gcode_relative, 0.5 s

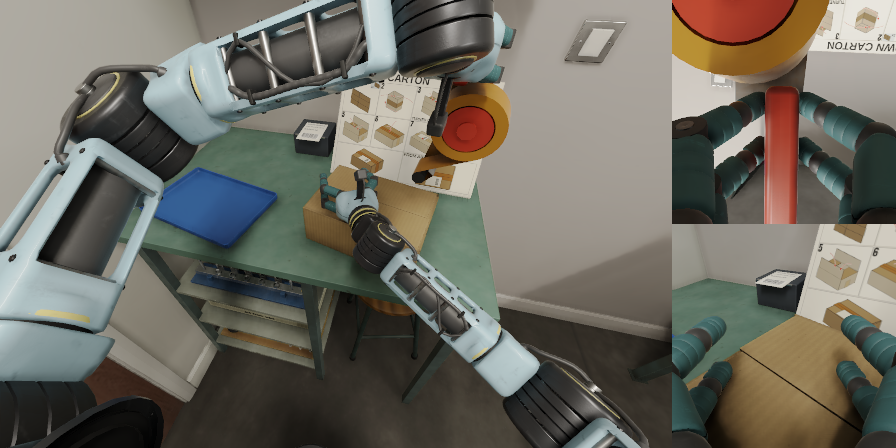R 618 166 130, 84 52 -12, 53 -85 0, 77, tips 19 -47 131, 19 47 131, -19 48 131, -19 -48 131. L 587 -9 401, 92 -18 -35, 17 98 -7, 15, tips 19 14 130, 19 -17 131, -19 -16 131, -19 14 130. Base. Head 18 46. Camera 130 26 513, 66 22 -72, 31 -95 0

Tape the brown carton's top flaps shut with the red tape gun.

T1 G91 G1 X-0.1 Y-1.0 Z0.2 A0.0 B0.0 C0.0 S77.6
T1 M100 (ring) 0.0 1.4 0.4
T2 G91 G1 X-13.1 Y-75.3 Z-72.6 A5.0 B-1.1 C0.4 S0.0
